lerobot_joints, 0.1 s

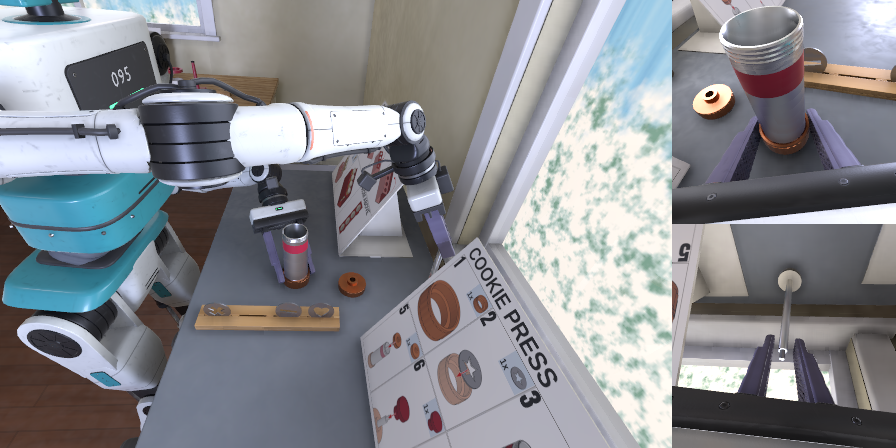R joints 97 2 -108 48 -98 63 56, 716 -52 968, 50 -4 -87, 7 100 0, 26. L joints -5 2 -15 114 40 -70 133, 421 -17 821, 38 -72 -57, -89 -47 0, 61. Torso joints 378. Base. Camera 500 -526 1368, 1 79 -61, 100 4 6
{"right_j1.pos": 96.6, "right_j2.pos": 2.1, "right_j3.pos": -108.2, "right_j4.pos": 48.1, "right_j5.pos": -97.8, "right_j6.pos": 62.5, "right_j7.pos": 55.8, "right_grip.pos": 20, "left_j1.pos": -4.7, "left_j2.pos": 2.4, "left_j3.pos": -15.5, "left_j4.pos": 114.1, "left_j5.pos": 40.2, "left_j6.pos": -69.5, "left_j7.pos": 133.0, "left_grip.pos": 48, "t1.pos": 377.6, "forward.pos": 0.0, "left.pos": 0.0, "turn_left.pos": 0.0}

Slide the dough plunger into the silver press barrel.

{"right_j1.pos": 95.8, "right_j2.pos": 2.0, "right_j3.pos": -108.6, "right_j4.pos": 48.0, "right_j5.pos": -98.4, "right_j6.pos": 61.7, "right_j7.pos": 56.3, "right_grip.pos": 20, "left_j1.pos": -4.8, "left_j2.pos": 2.4, "left_j3.pos": -15.4, "left_j4.pos": 113.9, "left_j5.pos": 40.4, "left_j6.pos": -69.3, "left_j7.pos": 132.8, "left_grip.pos": 40, "t1.pos": 377.5, "forward.pos": -0.1, "left.pos": 0.0, "turn_left.pos": 0.0}
